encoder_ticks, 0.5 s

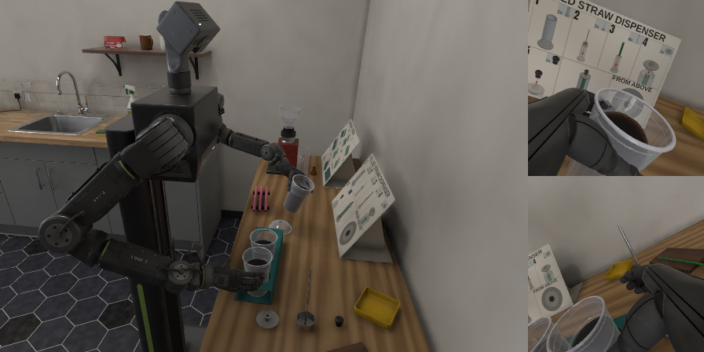R joints -54 19 3 120 -52 19 138, 265 -174 142, 40 85 -34, 91 -42 1, 81, tips 13 -20 99, 18 98 99, 3 99 101, -10 99 97, -24 96 80. L joints -24 53 -2 123 53 -32 70, 414 226 199, 19 -81 -55, -91 -36 22, 79, tips 13 6 105, 17 -89 104, 3 -82 106, -11 -82 102, -23 -81 89. Torso joints 928. Base. Camera 385 -924 808, -9 90 -43, 99 11 2
1430,2269,2083,3419,1461,2266,3614,81,13,-20,99,18,98,99,3,99,101,-10,99,97,-24,96,80,1775,2647,2024,3453,2647,1683,2847,79,13,6,105,17,-89,104,3,-82,106,-11,-82,102,-23,-81,89,928,0,0,2048

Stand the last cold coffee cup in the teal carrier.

1430,2269,2083,3419,1461,2267,3614,81,13,-20,99,18,98,99,3,98,101,-10,99,97,-24,96,80,1874,2747,1786,3438,3043,1830,2406,61,13,-13,107,16,-82,106,4,-70,105,-10,-77,103,-23,-80,89,928,0,0,2048
